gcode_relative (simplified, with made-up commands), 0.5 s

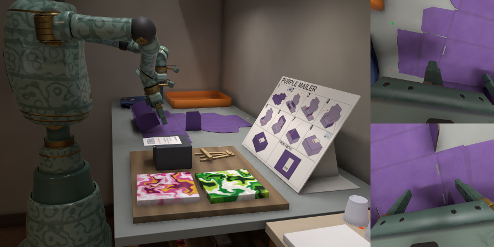R 452 -86 878, 31 0 -95, 1 -100 0, 110. L 481 175 925, 0 0 -100, 0 -100 0, 0. Base. Camera 265 -1495 1237, 19 95 -26, 98 -20 1

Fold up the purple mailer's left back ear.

T1 G91 G1 X13.7 Y-0.1 Z-37.9 A0.4 B-5.0 C0.1 S110.0
T2 G91 G1 X71.0 Y59.3 Z-64.6
